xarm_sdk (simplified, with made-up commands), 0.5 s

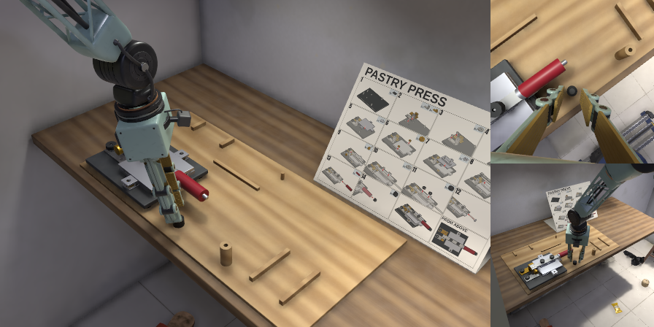R 902 -122 64, 12 -12 -98, -71 -71 0, 38. Base. Camera 382 -864 844, 56 57 -60, 71 -70 0
arm.set_servo_cartesian([901.6, -121.7, 64.4, 180.0, -10.0, -45.1])
arm.set_gripper_position(185)
base.move(0.0, 0.0, 0.0)

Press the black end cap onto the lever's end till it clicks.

arm.set_servo_cartesian([905.8, -124.8, 38.8, 180.0, -10.4, -44.6])
